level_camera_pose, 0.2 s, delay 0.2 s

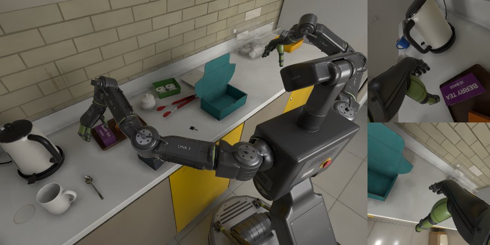R 440 498 964, 0 100 0, -45 0 89, 96, tips 15 -12 123, 21 106 124, 4 106 125, -13 107 122, -28 104 102. L -399 629 607, 0 100 0, 76 0 64, 74, tips 15 -2 125, 21 -91 125, 4 -91 125, -12 -92 122, -27 -93 108. Base. Camera 747, -2 69 72, 100 3 0
R610624491500600500455500589096t500500500i500500500m500500500r500500500l500500500 L400657402500600500576500564074t500500500i500500500m500500500r500500500l500500500 B500500500

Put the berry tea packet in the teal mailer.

L400657402500600500576500565074m500501500 B540498475
